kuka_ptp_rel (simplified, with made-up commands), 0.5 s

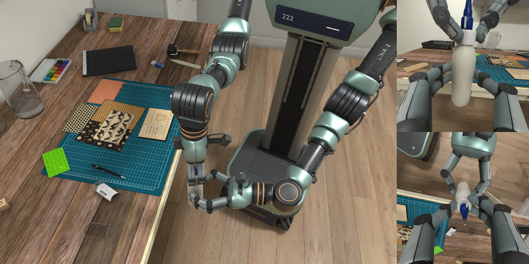R joints 60 -14 50 -6 -108 -25, 666 -96 189, 3 3 -100, 82 58 4, 18, tips 0 -18 145, 12 17 146, -12 18 146. L joints 37 -11 38 85 -59 -14, 668 -92 118, 37 -93 -7, -93 -37 0, 32, tips 0 25 145, 12 -24 146, -12 -25 146. Torso joints 685. Camera 1040 124 833, -58 -33 -75, -49 87 0

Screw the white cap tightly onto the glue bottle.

R: PTP_REL {A1 0.65, A2 -0.22, A3 -1.35, A4 -0.44, A5 0.19, A6 36.74}
R: GRIP(3.9)
L: GRIP(17.8)
